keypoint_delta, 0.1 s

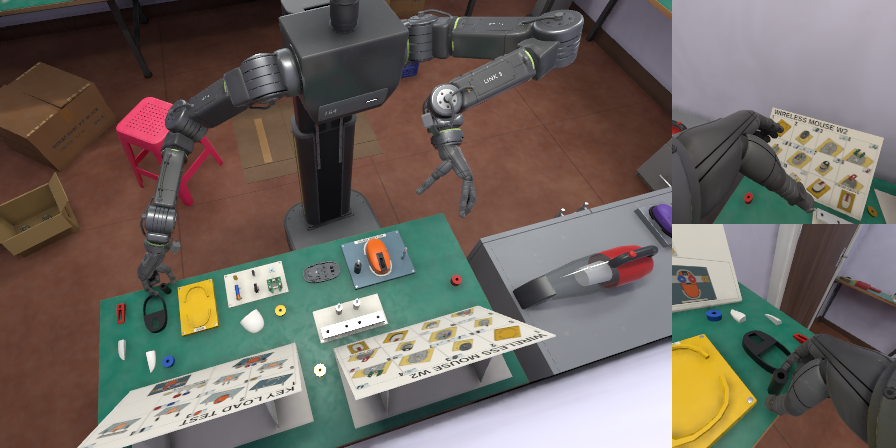R -474 998 375, 25 91 -32, -79 0 -62, 24, tips 13 14 104, 13 64 105, 6 36 62, -8 34 55, -18 32 50. L 223 657 436, -42 66 -62, -81 5 59, 81, tips 13 10 103, 18 -89 104, 3 -89 105, -11 -90 102, -24 -88 86. Base. Camera 1028, 0 87 50, 100 0 0

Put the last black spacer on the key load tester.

R501500499t500500500i500500500m500500500r500500499l500500499 L500500500
